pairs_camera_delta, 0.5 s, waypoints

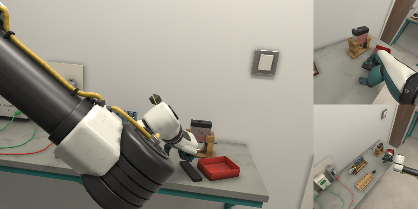R 61 160 835, -23 70 67, 93 -5 37, 31, tips 15 15 124, 15 78 125, 7 44 74, -10 40 66, -21 40 59. Base. Camera 441, 7 -95 -29

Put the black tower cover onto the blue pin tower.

position x=+27 y=+2 z=+16 rotation rx=-12.5 ry=+2.6 rz=-3.6 grip=-1 thumb thumb_x=+0 thumb_y=+0 thumb_z=+0 middle middle_x=+0 middle_y=-1 middle_z=-1 ring ring_x=+0 ring_y=+0 ring_z=+0 little little_x=+0 little_y=+0 little_z=+0 | base forward=+0 left=+0 turn_left=+0.0
